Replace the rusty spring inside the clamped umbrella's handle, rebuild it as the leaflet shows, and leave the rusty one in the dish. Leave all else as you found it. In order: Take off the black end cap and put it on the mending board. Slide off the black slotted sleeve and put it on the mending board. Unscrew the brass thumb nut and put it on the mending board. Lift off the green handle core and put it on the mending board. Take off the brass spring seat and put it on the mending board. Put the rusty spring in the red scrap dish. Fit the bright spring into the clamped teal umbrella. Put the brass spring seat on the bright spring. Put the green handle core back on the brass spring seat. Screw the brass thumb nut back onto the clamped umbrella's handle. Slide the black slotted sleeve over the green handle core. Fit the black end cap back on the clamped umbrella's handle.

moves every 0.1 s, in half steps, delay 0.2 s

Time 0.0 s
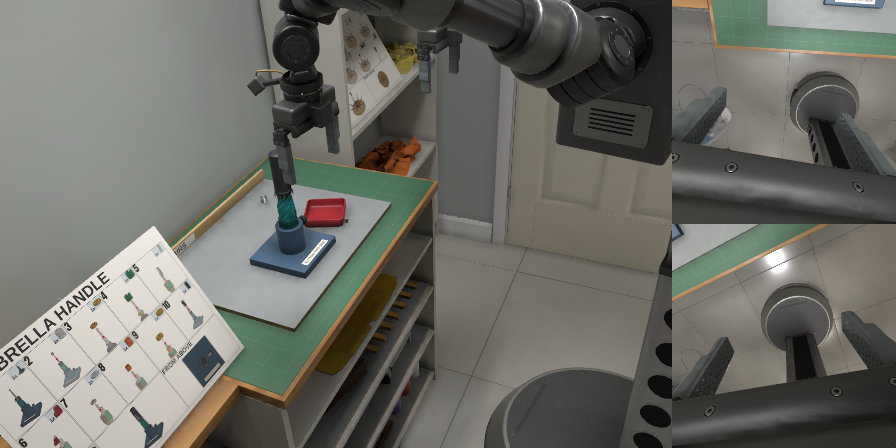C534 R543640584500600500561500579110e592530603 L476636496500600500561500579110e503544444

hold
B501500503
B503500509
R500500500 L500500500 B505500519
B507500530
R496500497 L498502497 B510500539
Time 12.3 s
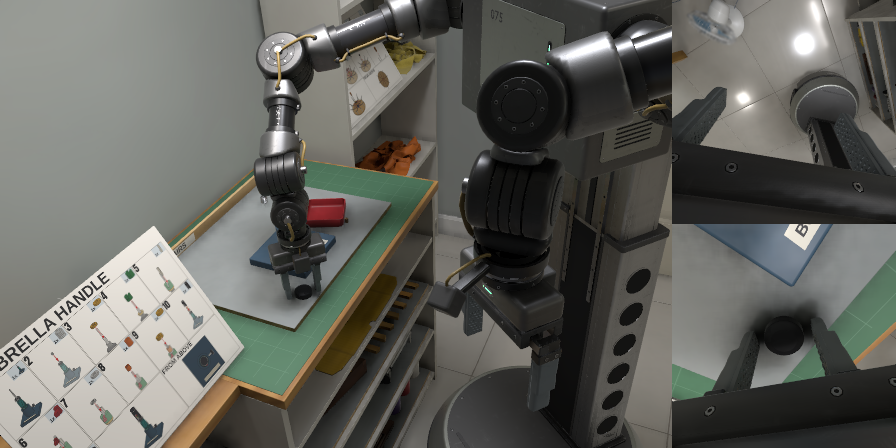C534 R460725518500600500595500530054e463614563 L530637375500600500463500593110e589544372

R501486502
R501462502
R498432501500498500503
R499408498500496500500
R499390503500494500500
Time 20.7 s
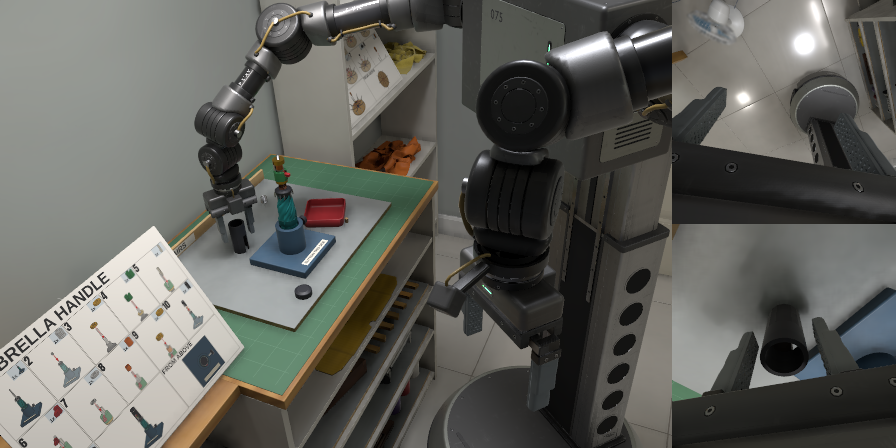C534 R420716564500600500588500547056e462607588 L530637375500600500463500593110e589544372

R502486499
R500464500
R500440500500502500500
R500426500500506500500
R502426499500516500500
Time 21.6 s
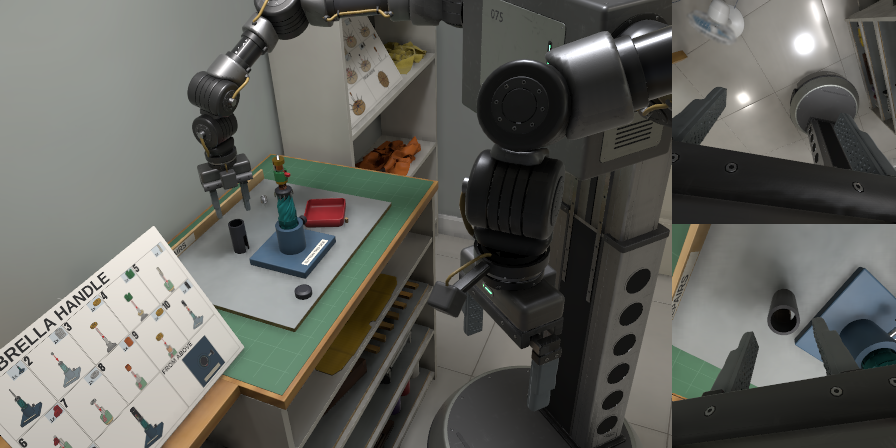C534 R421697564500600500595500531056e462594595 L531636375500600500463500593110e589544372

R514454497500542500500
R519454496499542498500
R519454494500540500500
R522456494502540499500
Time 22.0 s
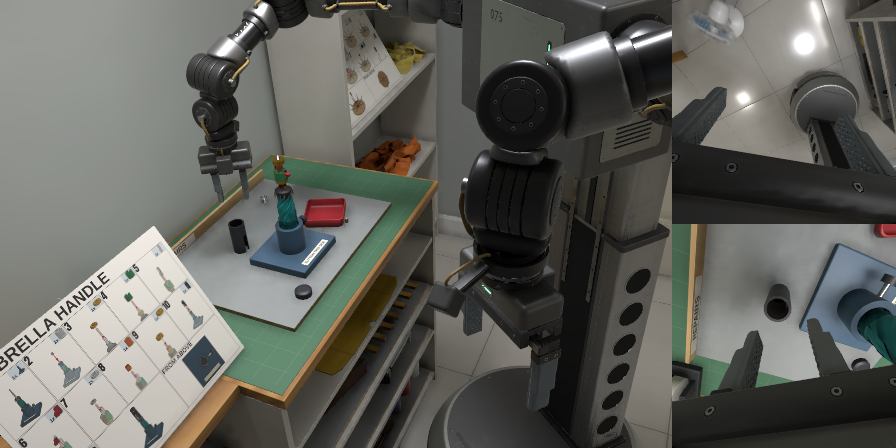C534 R423688563499600500600501502036e463589600 L531636375500600500463500593110e589544372

R522458494502540499500
R522456494499540498500
R524456493500542500500e508472514
R524456493500542500500e508474514
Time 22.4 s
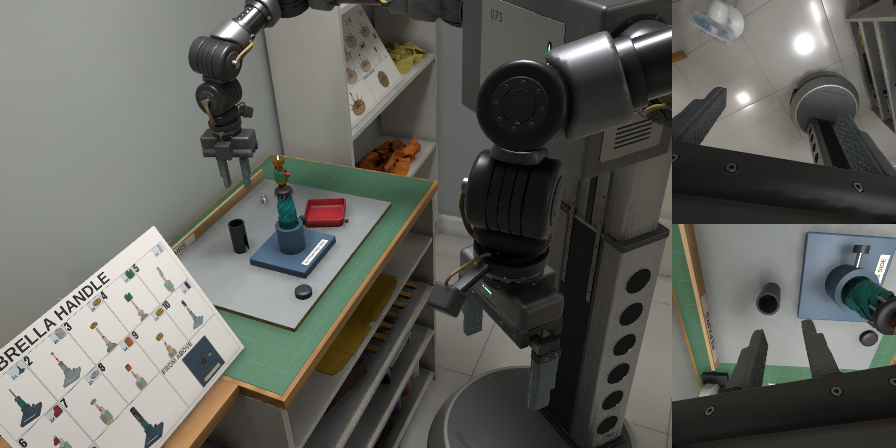C534 R428678562500600500596500471036e465585604 L530637375500600500463500593110e589544372

R524456493500542500500e508476514
R524456493499540498500e508468509
R524456493499540498500e507464505
R524456493500542500500e508460502
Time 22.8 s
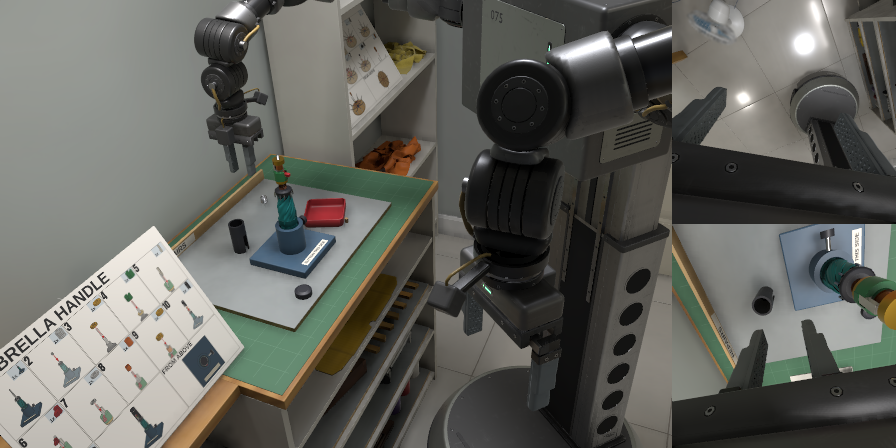C534 R432670561500600500585500448036e467579607 L531636375500600500463500593110e589544372

R522456494500542500500e509462504
R524456493500542500500e510466506
R526460492499542498500e509470504
R527466494500540500500e509472504
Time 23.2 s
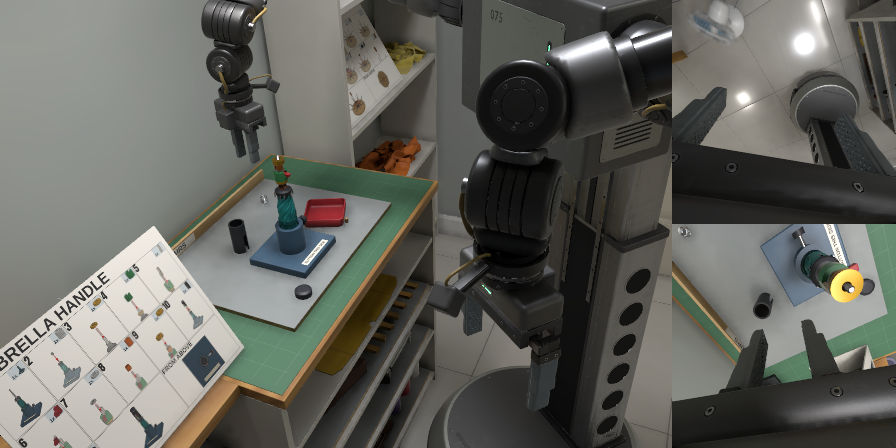C534 R437661560499600500566500425036e469572608 L531637375500600500463500593110e589544372

R528472493500540500500e508474502
R533484493502542499500e506484503
R536492491501542497500
R537500488499540498500
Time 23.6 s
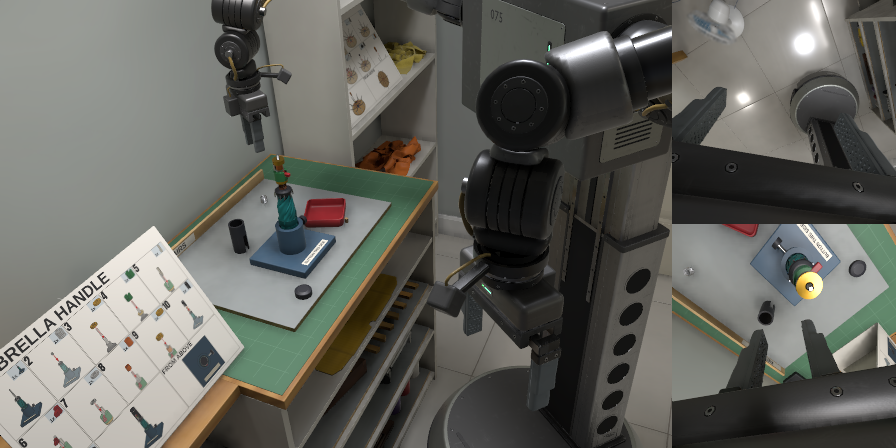C534 R443656558500600500543501410036e470567609 L531637375500600500463500593110e589544372

R537510488500540500500
R535514492500536500500
R528512493500526500500
R519508496499516498500
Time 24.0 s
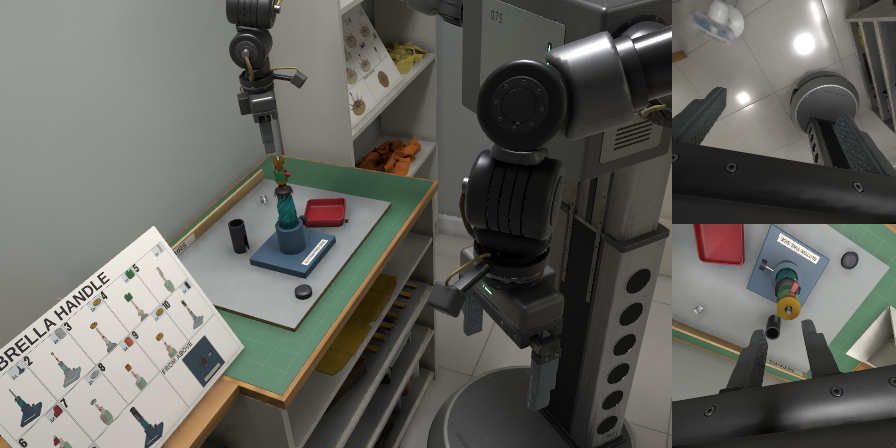C534 R450657556500600501516501401036e470568610 L531636375500600500463500593110e589544372

R508506498500508500500
R502502499
hold
hold
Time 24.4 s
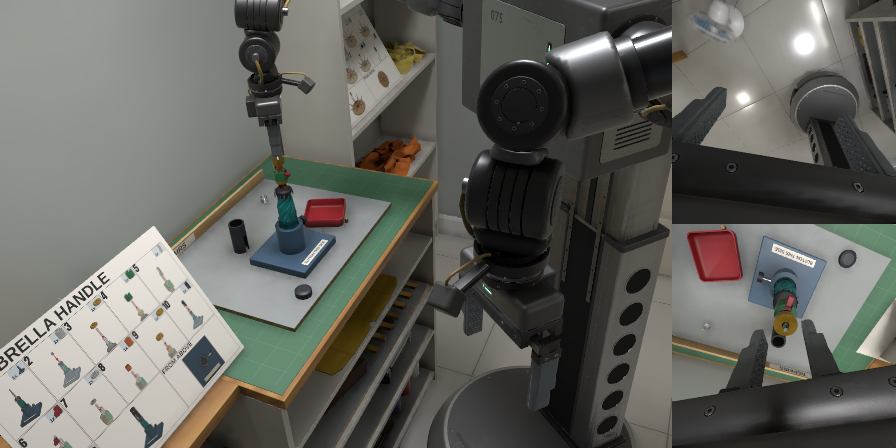C534 R453658556500600500509500400036e470569610 L531636375500600500463500593110e589544372

hold
R502514499
R502530499
R502536499
R500530500
R500516500
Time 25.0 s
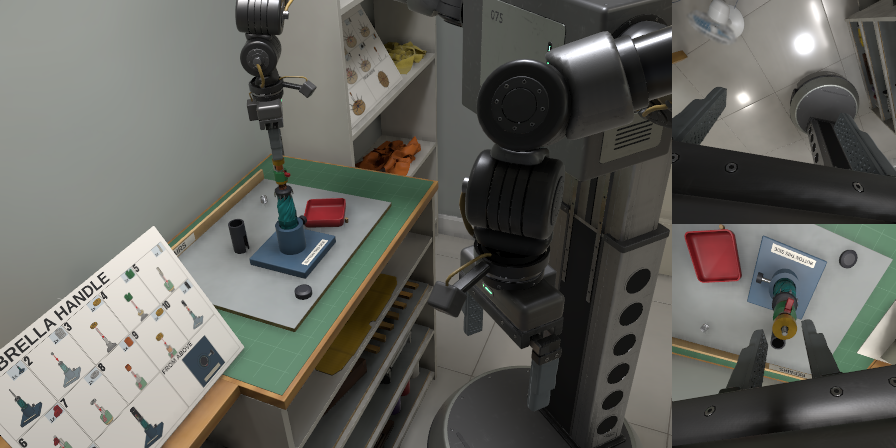C534 R453662555500600500509500400036e469572610 L531636375500600500463500593110e589544372

hold
R500500500
R500500500500500500482
hold
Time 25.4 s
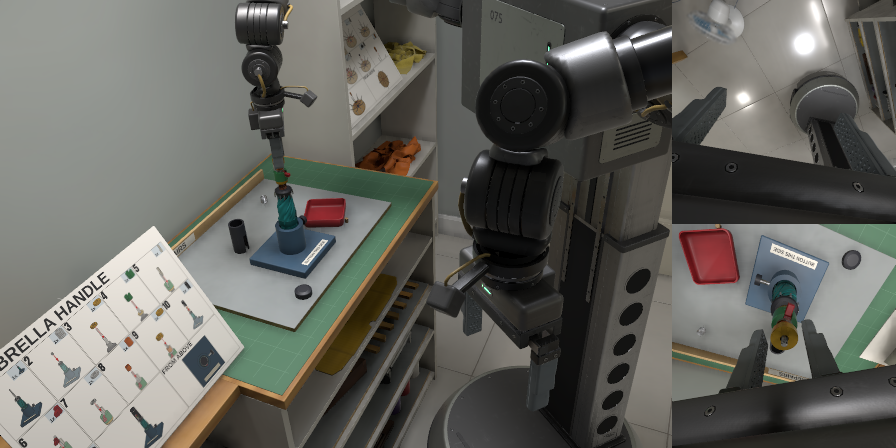C534 R453665555500600500509500400036e469573609 L530636375500600500463500593110e589544372

hold
hold
hold
R500500500500500500492
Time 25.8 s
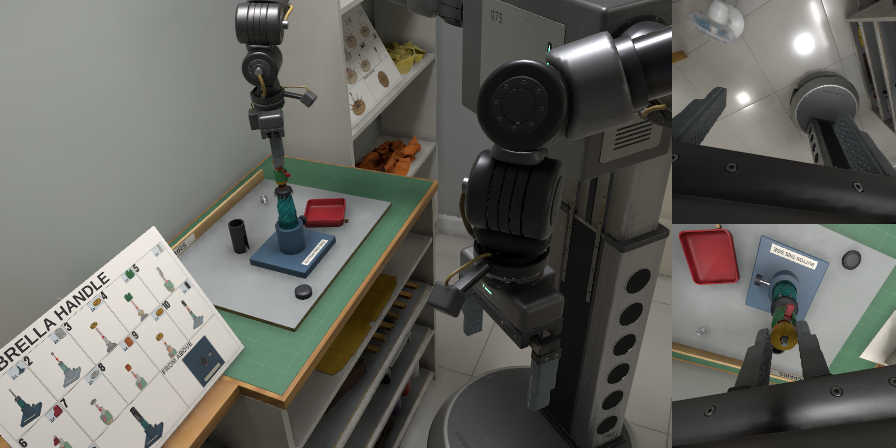C534 R453665555500600500509500400025e469573609 L531636375500600500463500593110e589544372

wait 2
R500500500500456500500e501492502
R500500500500412500500
R500500500500388500500
R500500500500388500500e502488499
R500500500500388500500
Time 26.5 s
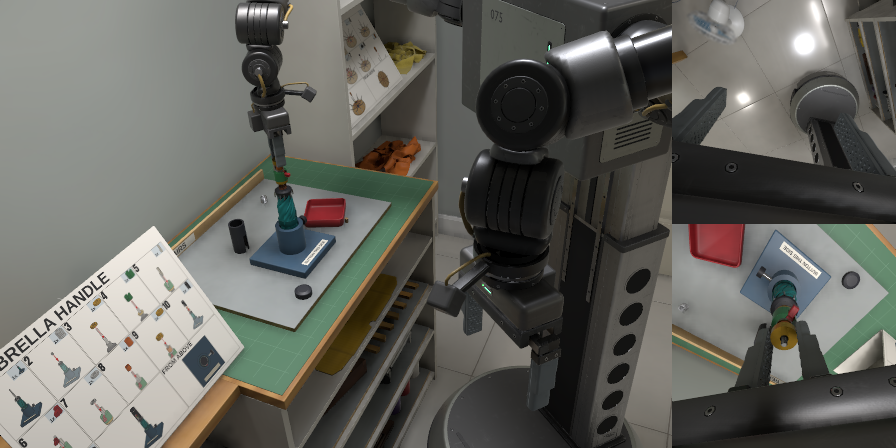C534 R453665555500600500554500416025e469572609 L531636375500600500463500593110e589544372

R500500500500388500500
R500500500500386500500
R500500500500386500500e502488495
R500500500500384500500
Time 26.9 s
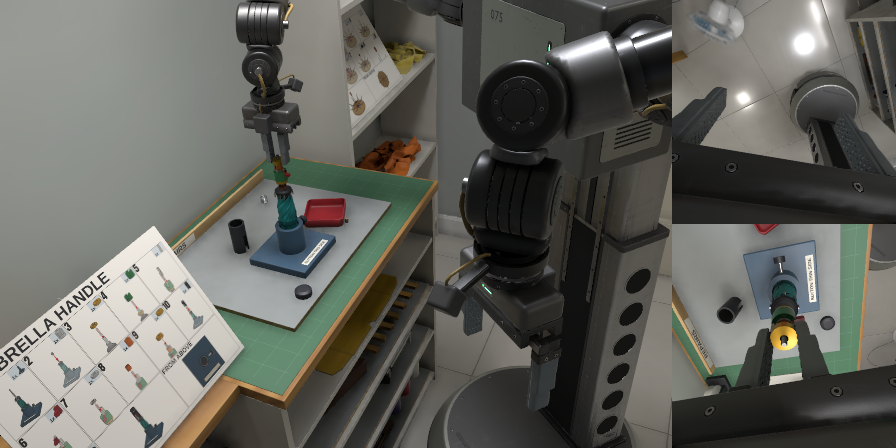C534 R452665556500600500597500477025e469570609 L530636375500600500463500593110e589544372

R500500500500386500500
R500500500500388500500
R500500500500388500500e502488495
R500500500500386500500
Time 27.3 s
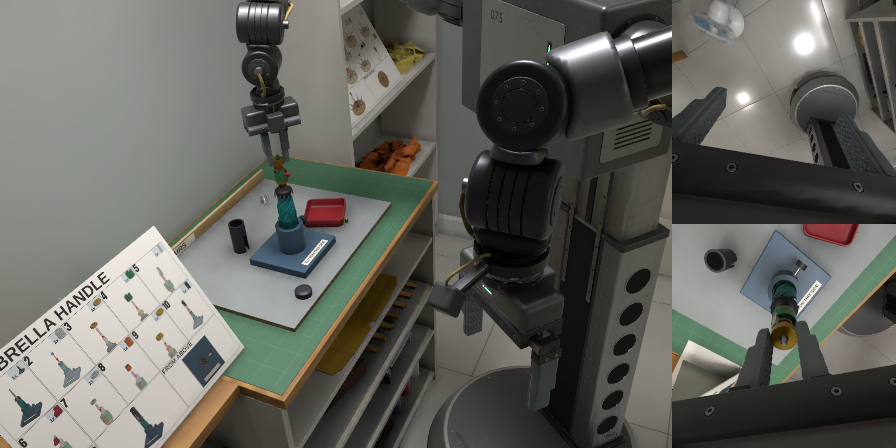C534 R452665556500600500579500561025e469569608 L530637375500600500463500593110e589544372

R500500500500394500500
R501500502500430500500
R501500502500470500500
hold
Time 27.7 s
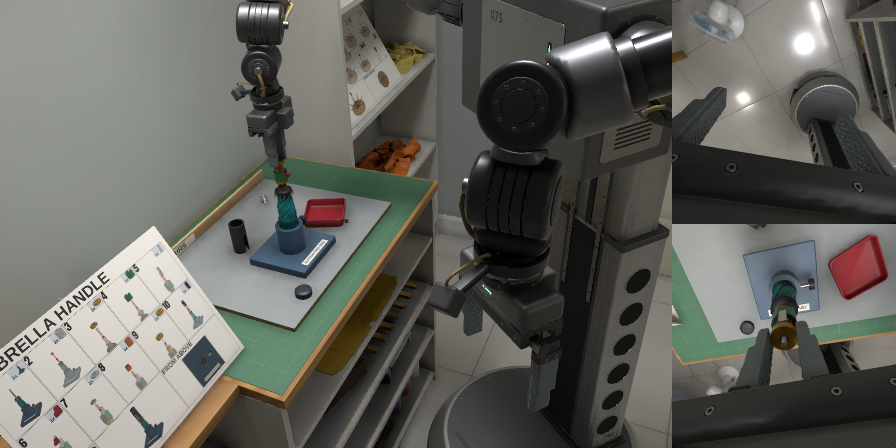C534 R452665555500600500531500595025e470567607 L530637375500600500463500593110e589544372

hold
R501500502500502500510
R501500502500502500508
hold
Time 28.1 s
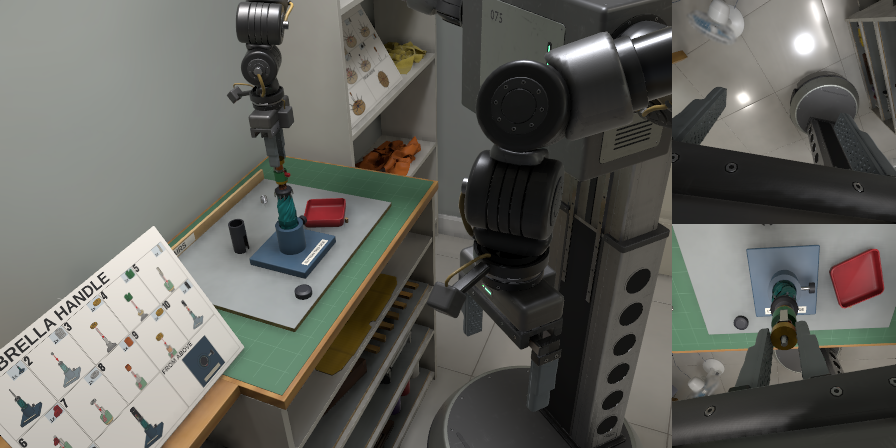C534 R452665555500600500530500596025e470567607 L530637375500600500463500593110e589544372

hold
R500498500500506500500
R500498500500544500500
R502500499500588500500e499504503
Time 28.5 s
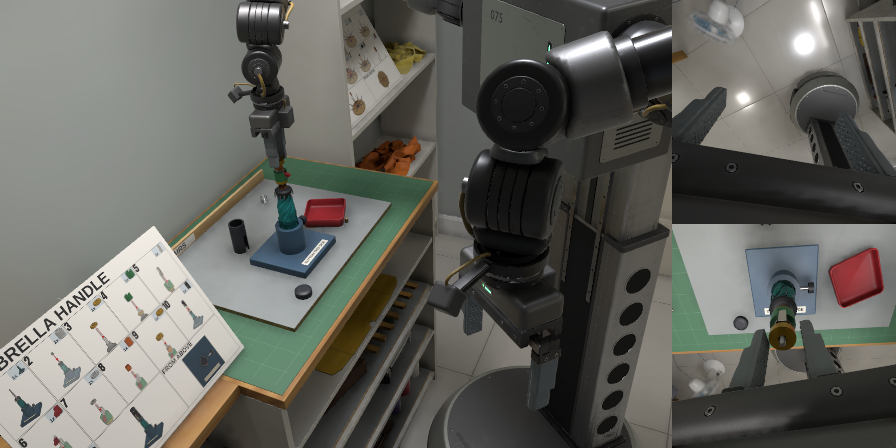C534 R452664556500600500534500594033e470567607 L530636375500600500463500593110e589544372

R502502499500614500500
R500500500500618500500
R500500500500620500500
R501500502500618500500e499506503
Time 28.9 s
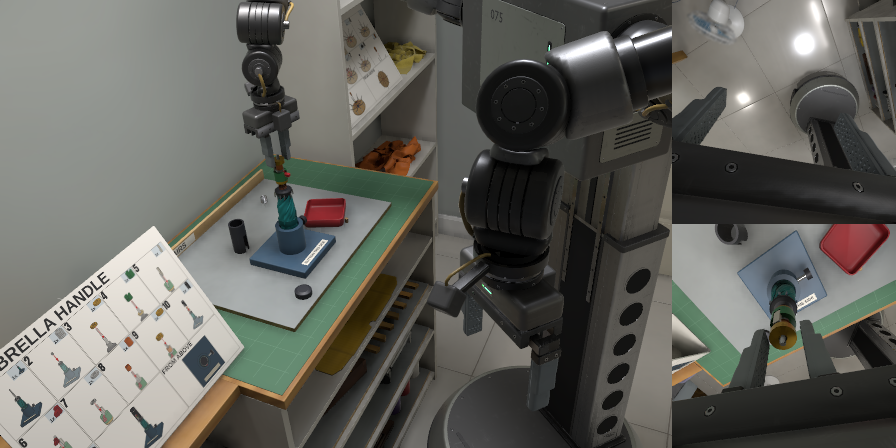C534 R452665556500600500584500553033e469568608 L531636375500600500463500593110e589544372

R502500499500620500500
R502498499500618500500
R502500499500618500500
R500500500500618500500e500506504
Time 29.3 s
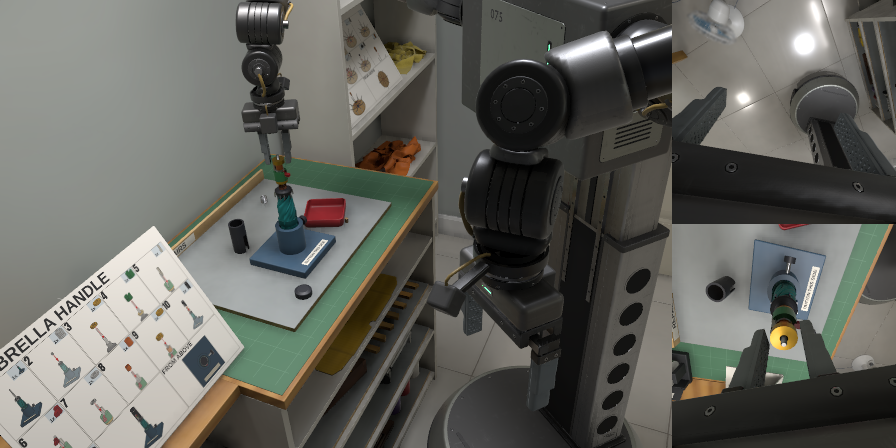C534 R453664555500600500594500465033e469570609 L531637375500600500463500593110e589544372

R500500500500620500500
R500498500500620500500
R502500499500618500500
R500500500500618500500e499508503
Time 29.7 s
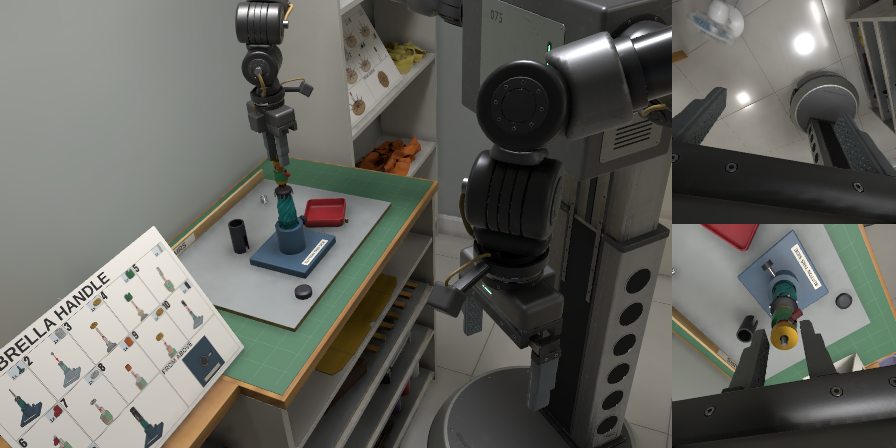C534 R453664555500600500547500412033e469572609 L531636375500600500463500593110e589544372

R500500500500620500500
R499500498500618500500
R499500498500618500500e499504503
R500500500500618500500e501490497
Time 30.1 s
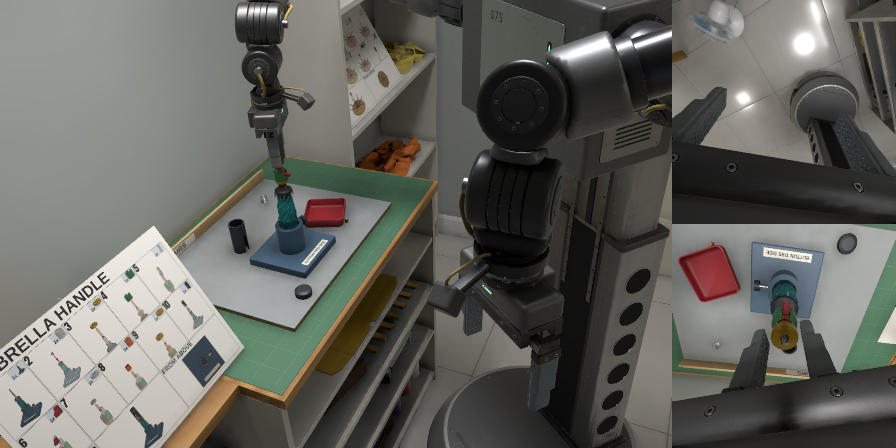C534 R453665555500600500458500409033e469574610 L531636375500600500463500593110e589544372

R500500500500620500500e502484495
R500500500500620500500
R500500500500618500500
R498500501500620500500e499508503
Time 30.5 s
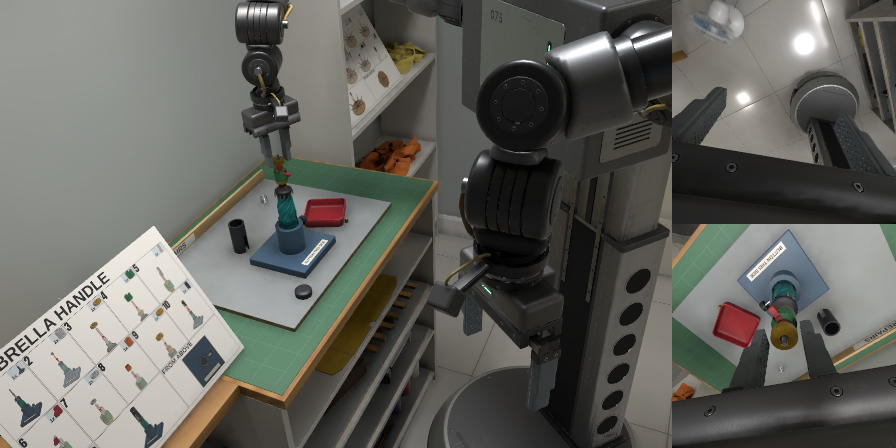C534 R452665555500600500409500459033e469573609 L531637375500600500463500593110e589544372

R498500501499618498500
R498500501499620498500e500500500
R501500502500620500500e501490497
R501498502500618500500
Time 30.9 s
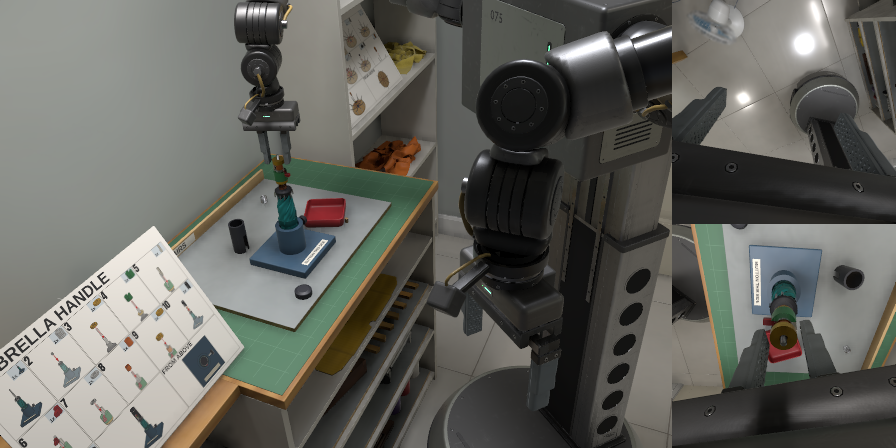C534 R452665555500600499408500540033e469574610 L530636375500600500463500593110e589544372

R500498500500618500500e500500500
R500500500500612500500
R500500500500574500500
R501500502500532500500
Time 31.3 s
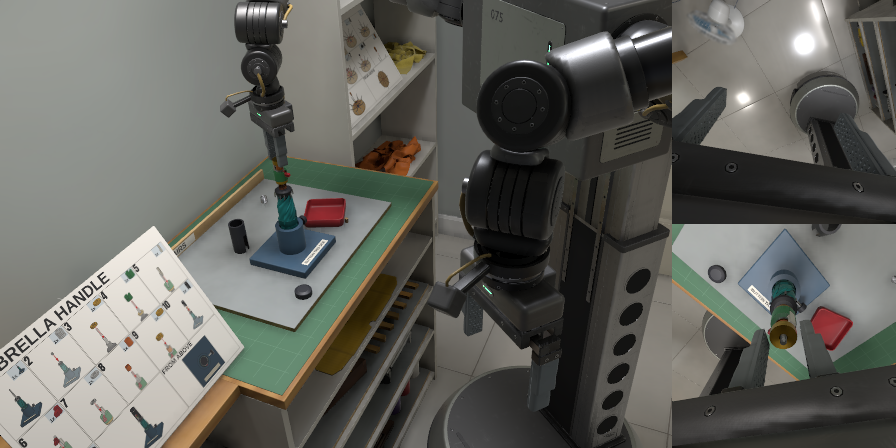C534 R452664555500600500465500594033e469574610 L531636375500600500463500593110e589544372

R501500502
R500500500500500500485
hold
hold
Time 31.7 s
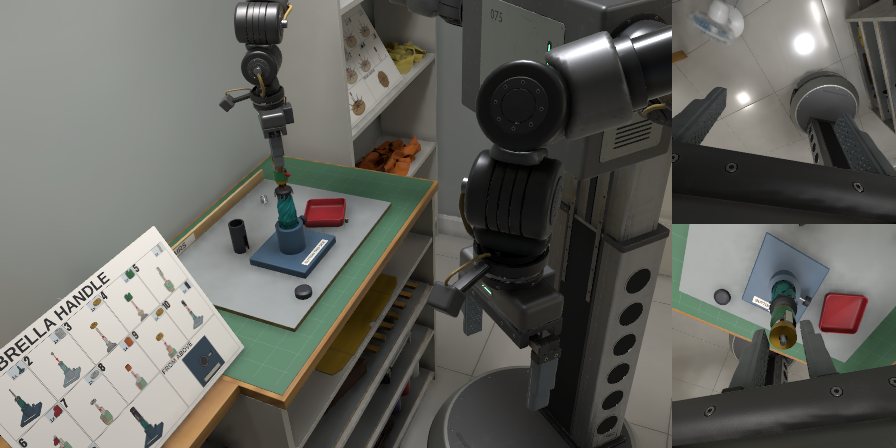C534 R452664555500600500478500598033e469574610 L531636375500600500463500593110e589544372

hold
hold
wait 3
R501500502
hold
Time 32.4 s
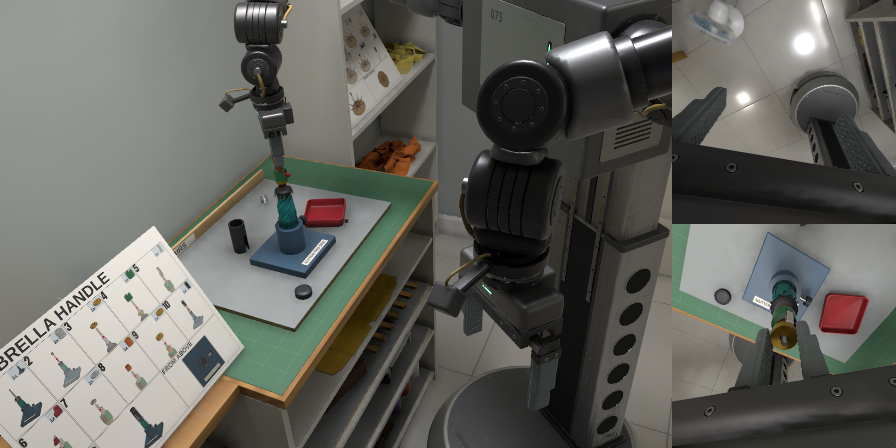C534 R452665555500600500478500598025e469574610 L531637375500600500463500593110e589544372

R501500502500492500492
R501500502500454500500
R501500502500412500500e502486495
R500500500500386500500
R500500500500382500500
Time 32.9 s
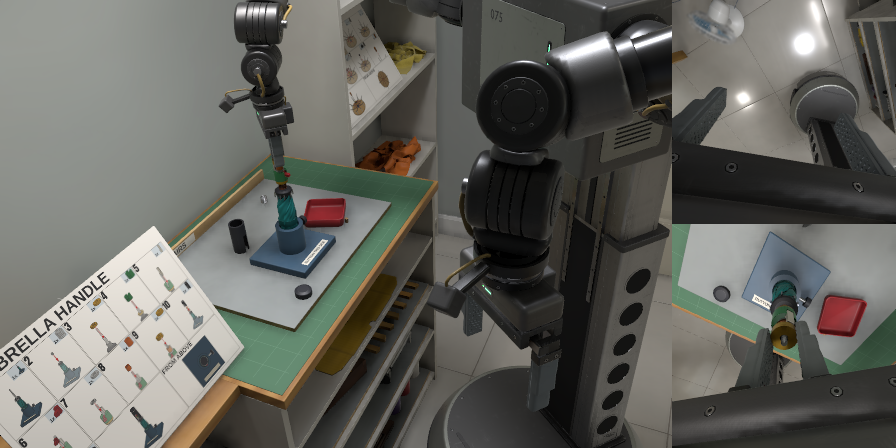C534 R452665555500600500451500587025e469573610 L531637375500600500463500593110e589544372

R500500500500382500500
R500500500500380500500e501490497
R501500502500382500500
R501500502500382500500
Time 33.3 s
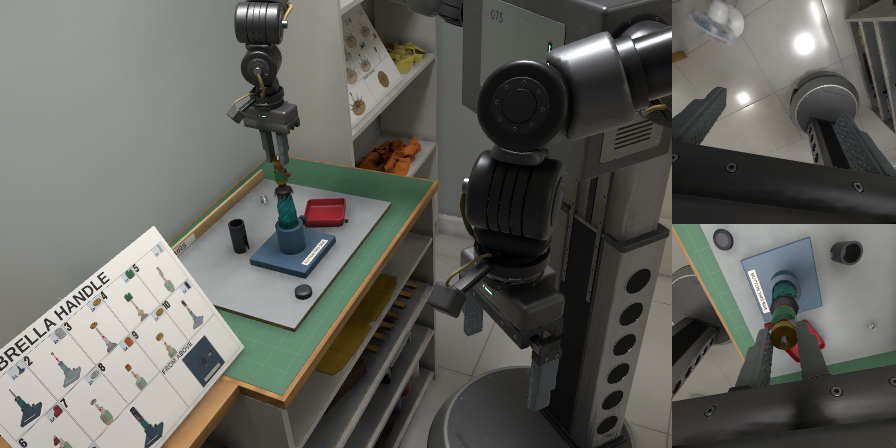C534 R452664555500600500403500523025e469572609 L531636375500600500463500593110e589544372

R501500502500382500500e502488495
R501500502500382500500
R501500502500380500500
R501500502500380500500e501488493
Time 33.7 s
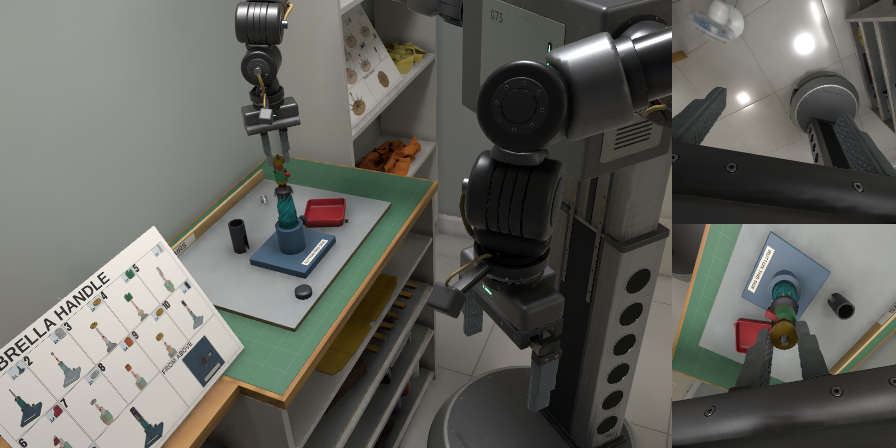C534 R452664555500600500411500454025e469570608 L531637375500600500463500593110e589544372

R501500502500382500500
R500500500500382500500
R501500502500380500500e499508503
R501500502500380500500
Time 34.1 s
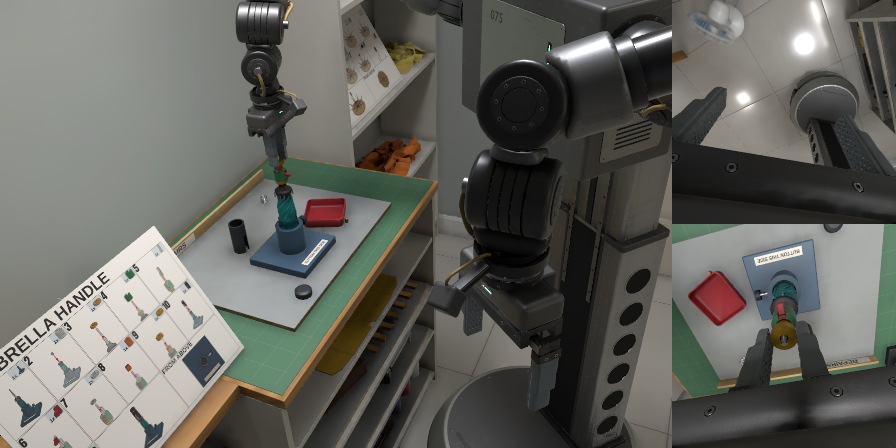C534 R453664555500600500474500404025e469568607 L531636375500600500463500593110e589544372

R501500502500382500500
R501500502500380500500
R501500502500382500500
R500500500500380500500
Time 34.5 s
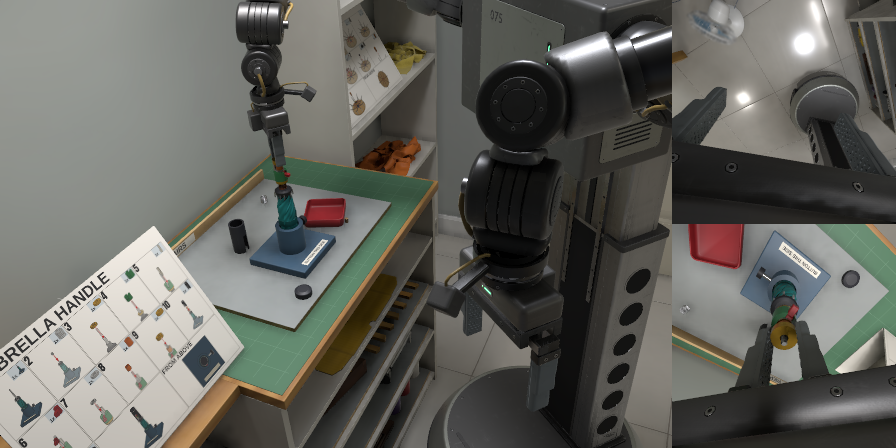C534 R453664555500600500553500415025e469568608 L530637375500600500463500593110e589544372

R500500500500382500500e499504503
R500500500500382500500
R500500500500380500500
R500500500500380500500
